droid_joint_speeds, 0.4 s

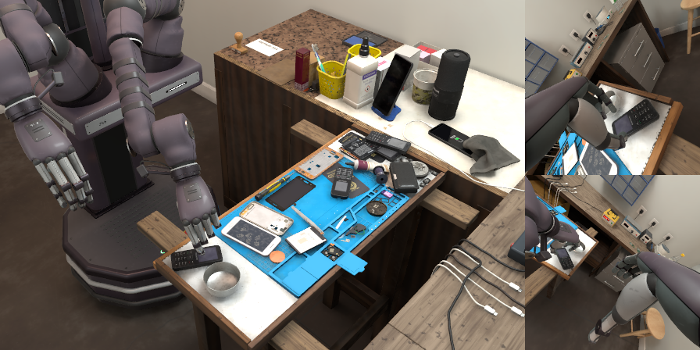R joints 13 3 -2 114 -16 24 -9, 537 -418 249, 0 0 -100, 100 0 0, 114, tips 15 -24 137, 21 109 141, 4 109 141, -13 110 136, -28 111 118. L joints -57 81 -35 65 6 12 12, 697 -235 54, 16 7 -98, -85 52 -11, 26, tips 15 -11 139, 15 -68 141, 7 -35 80, -9 -32 70, -23 -32 63. Torso joints 487. Camera 1359 -702 933, -54 54 -65, 71 70 -1

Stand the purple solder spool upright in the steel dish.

[0.00, 0.00, 0.00, 0.00, 0.00, 0.00, 0.00, 0.00, 0.000, 0.000, 0.000, 0.000, 0.000, 0.000, 0.000, 0.000, 0.000, 0.000, 0.000, 0.000, 0.000, 0.000, 0.000, -0.22, 0.04, -0.57, 0.25, 0.12, 0.12, 0.46, 0.80, 0.000, 0.011, 0.000, 0.000, 0.001, 0.000, 0.000, 0.000, 0.000, 0.000, 0.000, 0.000, 0.000, 0.000, 0.000, 0.000]
